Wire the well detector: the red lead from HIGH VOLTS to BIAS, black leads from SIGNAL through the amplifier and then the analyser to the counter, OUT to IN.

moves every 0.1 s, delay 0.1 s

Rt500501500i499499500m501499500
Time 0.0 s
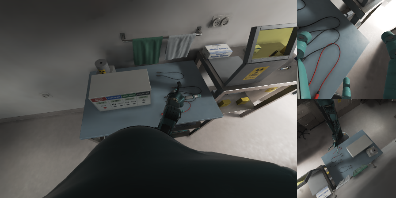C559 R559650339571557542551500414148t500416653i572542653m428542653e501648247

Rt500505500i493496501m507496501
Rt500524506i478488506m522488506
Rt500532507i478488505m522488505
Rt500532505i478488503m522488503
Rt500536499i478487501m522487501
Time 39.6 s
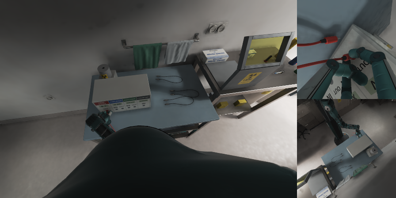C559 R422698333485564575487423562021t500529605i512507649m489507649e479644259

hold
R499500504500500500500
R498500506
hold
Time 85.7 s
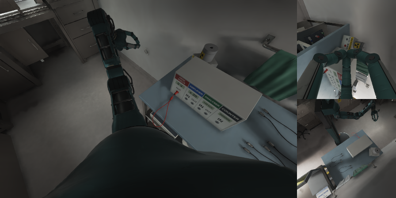C559 R484597396572551547564424485002t500491653i508505652m492505653e469594316

B500500572
B499500568
B499500564
B500500559
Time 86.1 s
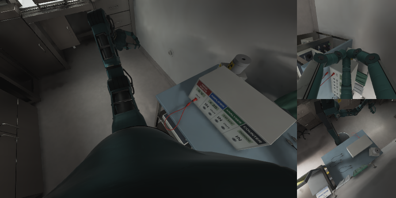C559 R484597396572551547564424485002t500491653i508505652m492505653e470594317

B500500554
R501500500 B500500548
B500500543
B500500537
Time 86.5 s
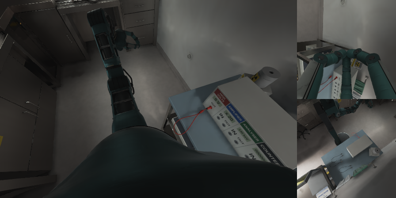C559 R484597396572551547564424485002t500491653i508505652m492505653e471595317

R501500500 B499500530
B499500524
B500500518
R502500501 B500500511
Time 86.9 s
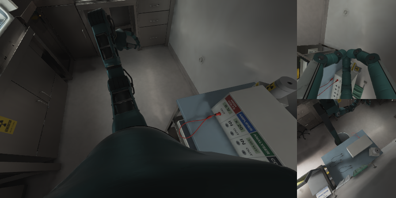C559 R484597396572551547564424485002t500491653i508505652m492505653e472595318

hold
R501500500 B505500500
B513500500
B523500499
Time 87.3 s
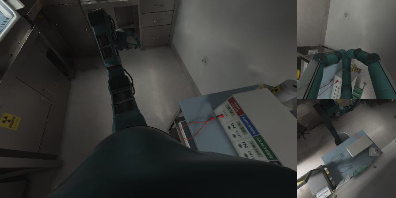C559 R485596396572551547564424485002t500491653i508505652m492505653e472595320

B531500498
B540500498
B547500498
B554500498
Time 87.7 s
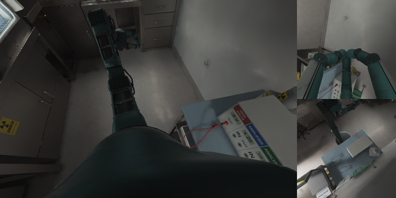C559 R485596396572551547564424485002t500491653i508505652m492505653e472595321

B559500499
B563500499
B566500500
B568500500
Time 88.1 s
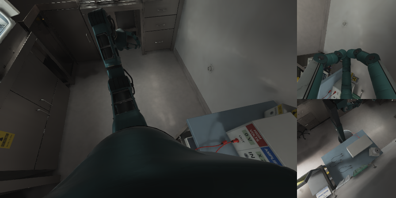C559 R485597396572551547564424485002t500491653i508505652m492505653e471595322

B568500500
B567500500
B565500500
B562500501
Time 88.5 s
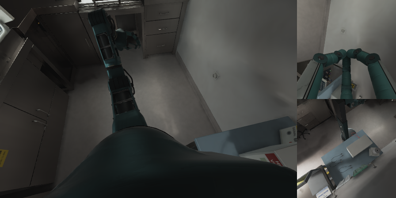C559 R485597396572551547564424485002t500491653i508505652m492505653e471595321

B557500501
B551500500
B544500500
B537500500
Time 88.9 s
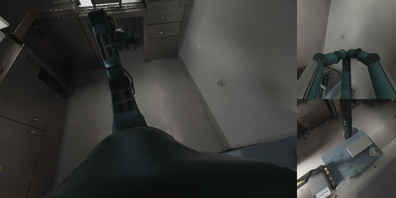C559 R485597396572551547564424486002t500491653i508505652m492505653e472595319

B528500500
B519500500
B510500500
B503500499
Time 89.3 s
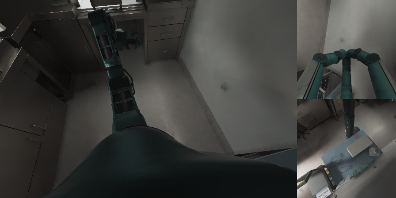C559 R485597396572551547564424486002t500491653i508505652m492505653e472595317

B500500496
B499500489
B500500481
B500500474
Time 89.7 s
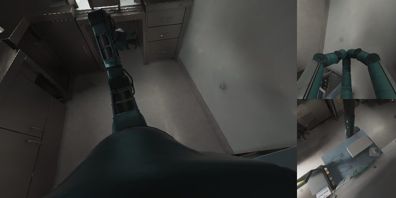C559 R485596396572551547564424485002t500491653i508505652m492505653e473595318

R501500501 B500500468
B500500462
R502499499 B500500456
R501500500 B500500451
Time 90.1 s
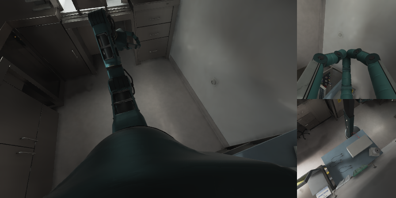C559 R485596396572551547564424485002t500491653i508505652m492505653e474595318

B500500445
B500500440
R501500500 B500500436
B500500432
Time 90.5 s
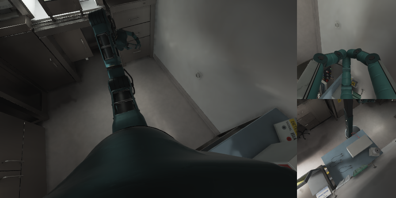C559 R485597396572551547564424485002t500491653i508505652m492505653e475595319

B500500428
R501500500 B500500425
B500500422
B500500420
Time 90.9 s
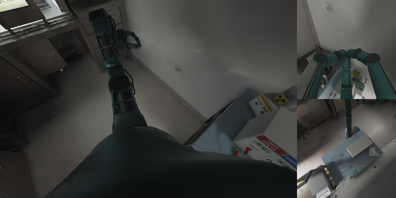C559 R485597396572551547564424485002t500491653i508505652m492505653e476595319

B501500418
B501500416
B500500416
B500500416
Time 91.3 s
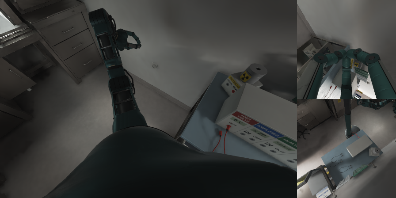C559 R485597396572551547564424485002t500491653i508505652m492505653e476595319

B500500417
B500500417
B500500419
B500500421
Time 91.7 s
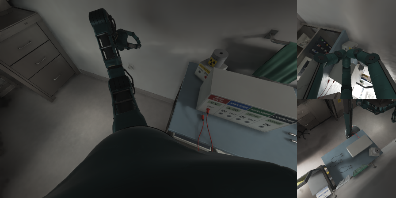C559 R485597396572551547564424485002t500491653i508505652m492505653e476595319

B500500423
B500500426
B500500431
B500500435
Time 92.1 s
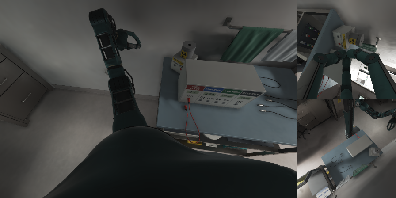C559 R485597396572551547564424485002t500491653i508505652m492505653e475595319

B500500439
B500500443
R499499500 B500500448
B500500454
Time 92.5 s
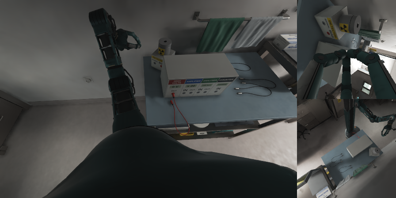C559 R485597396572551547564424485002t500491653i508505652m492505653e474595318

B500500460
R499500499 B500500465
B500500472
B500500478
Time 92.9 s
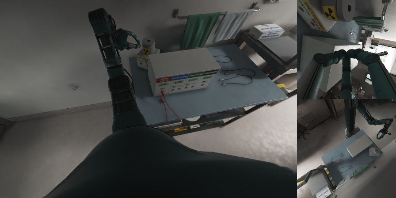C559 R485597396572551547564424485002t500491653i508505652m492505653e473595318

R499500500 B500500485
R498500500 B500500491
B503500498
B512500500
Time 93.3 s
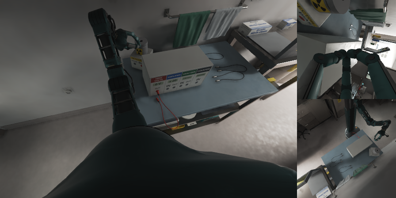C559 R485597396572551547564424485002t500491653i508505652m492505653e472595318

B521500501
B523500500
B514500500
hold
